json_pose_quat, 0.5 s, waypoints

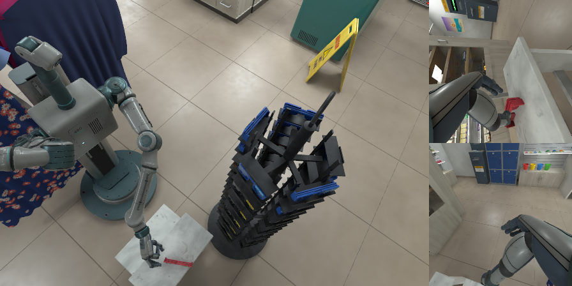R 271 -488 1070, 59 19 -79, -1 -97 -25, 93, tips 15 -10 122, 21 103 119, 4 105 123, -13 105 119, -28 101 98. L 669 -147 568, 65 33 -69, -50 86 -6, 47, tips 15 -24 122, 21 -84 123, 4 -88 123, -8 -25 77, -19 -28 73. Camera 878 -146 1857, -28 42 -87, 76 65 7
{"right": {"position": [0.271, -0.488, 1.070], "rotation": [0.117, -0.944, 0.045, -0.306], "gripper": 0.093, "thumb": [0.015, -0.010, 0.122], "index": [0.021, 0.103, 0.119], "middle": [0.004, 0.105, 0.123], "ring": [-0.013, 0.105, 0.119], "little": [-0.028, 0.101, 0.098]}, "left": {"position": [0.669, -0.147, 0.568], "rotation": [0.388, -0.252, 0.883, 0.077], "gripper": 0.047, "thumb": [0.015, -0.024, 0.122], "index": [0.021, -0.084, 0.123], "middle": [0.004, -0.088, 0.123], "ring": [-0.008, -0.025, 0.077], "little": [-0.019, -0.028, 0.073]}}

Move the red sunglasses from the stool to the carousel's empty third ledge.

{"left": {"position": [0.693, -0.131, 0.529], "rotation": [0.388, -0.251, 0.884, 0.075], "thumb": [0.015, -0.023, 0.122], "middle": [0.004, -0.087, 0.123], "ring": [-0.009, -0.026, 0.078], "little": [-0.016, -0.029, 0.072]}}
